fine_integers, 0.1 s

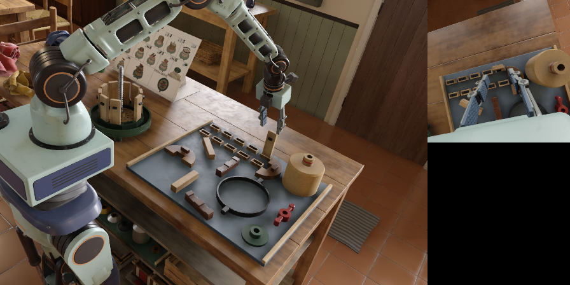R 670 -235 177, 36 0 -93, 1 -100 0, 54. Base. Camera -375 -702 830, 69 45 -56, 63 -77 15
67026,-23533,17738,-30868,-226,-5770,5370,0,0,0

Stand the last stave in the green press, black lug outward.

67292,-23527,17144,-30835,-224,-5868,5372,12,-1,-1
